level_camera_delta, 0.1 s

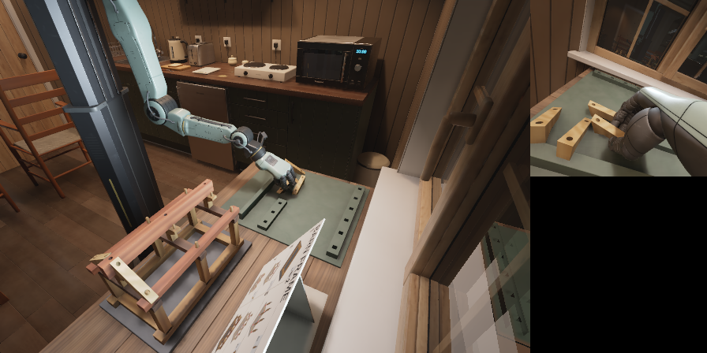R 75 612 815, 27 96 11, 77 -14 -62, 14, tips 19 37 148, 31 71 150, 8 70 150, -14 48 79. Base. Camera 594, -1 57 82, 100 2 0

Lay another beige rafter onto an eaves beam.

R500496500500500500486t502523492i498490496m499490495r500500497 B500500500
